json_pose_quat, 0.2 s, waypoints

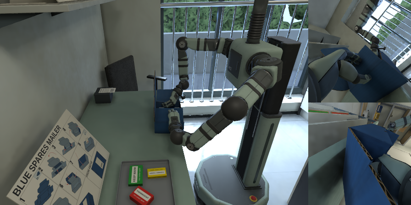R 494 -111 38, 83 -1 -56, 2 100 0, 0, tips 14 32 104, 18 42 106, 5 42 105, -11 41 102. L 464 137 99, 0 -76 -65, -1 65 -76, 48, tips 13 -9 104, 18 -70 105, 3 -69 105, -10 -70 102. Base. Camera 599 1022 693, -3 -88 -48, -100 5 -2
{"right": {"position": [0.494, -0.111, 0.038], "rotation": [0.471, 0.009, 0.882, -0.003], "gripper": 0.000, "thumb": [0.014, 0.032, 0.104], "index": [0.018, 0.042, 0.106], "middle": [0.005, 0.042, 0.105], "ring": [-0.011, 0.041, 0.102]}, "left": {"position": [0.464, 0.137, 0.099], "rotation": [0.000, -0.003, 0.909, -0.418], "gripper": 0.048, "thumb": [0.013, -0.009, 0.104], "index": [0.018, -0.070, 0.105], "middle": [0.003, -0.069, 0.105], "ring": [-0.010, -0.070, 0.102]}, "base": [0.000, 0.000, 0.000]}

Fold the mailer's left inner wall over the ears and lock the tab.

{"right": {"position": [0.494, -0.112, 0.035], "rotation": [0.476, 0.006, 0.879, -0.003], "thumb": [0.019, 0.059, 0.090], "index": [0.015, 0.021, 0.095], "middle": [0.004, 0.035, 0.100], "ring": [-0.010, 0.037, 0.100]}, "left": {"position": [0.463, 0.120, 0.083], "rotation": [-0.002, 0.005, 0.931, -0.366], "gripper": 0.049, "middle": [0.003, -0.071, 0.105]}, "base": [0.000, 0.000, -0.001]}
